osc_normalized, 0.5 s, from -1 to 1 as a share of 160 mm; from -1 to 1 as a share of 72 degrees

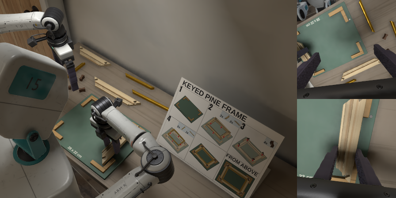R 347 90 896, 7 3 -100, 32 -95 -1, 41. L 301 321 1118, 0 0 -100, 0 100 0, 128. Base. Camera 56 -652 2071, 35 56 -75, 84 -54 -1

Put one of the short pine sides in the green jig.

[-0.013, -0.009, -0.065, 0.000, -0.005, 0.000, 0.51, 0.000, 0.000, 0.000, 0.000, 0.000, 0.000, -1.00, 0.000, 0.000, 0.000]
